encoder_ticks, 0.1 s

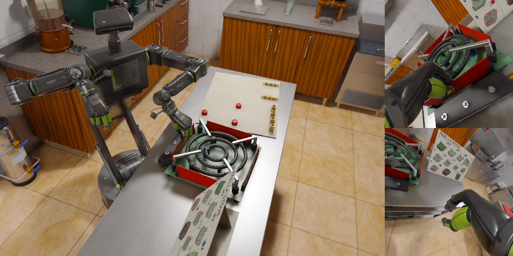R joints 129 67 -96 115 89 -86 49, 440 -284 1167, 0 0 -100, 100 0 0, 24, tips 15 28 125, 23 66 125, 6 66 125, -10 40 66, -22 39 59. L joints 98 15 -97 94 56 -94 101, 549 41 992, 7 6 -100, -92 -39 -9, 0, tips 15 -41 124, 23 -54 125, 7 -53 125, -10 -43 56, -22 -42 51. Torso joints 408. Base. Camera 1362 -597 1948, -58 49 -65, 63 78 3
3516,2806,955,3358,3058,1072,2601,24,15,28,125,23,66,125,6,66,125,-10,40,66,-22,39,59,3158,2224,943,3115,2683,978,3195,0,15,-41,124,23,-54,125,7,-53,125,-10,-43,56,-22,-42,51,408,0,0,2048

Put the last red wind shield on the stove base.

3516,2806,955,3358,3058,1072,2601,24,14,27,125,23,66,125,6,66,125,-10,40,66,-21,39,59,3151,2223,939,3115,2677,981,3199,0,15,-58,117,22,-46,122,6,-44,121,-10,-42,56,-21,-42,51,408,0,0,2048
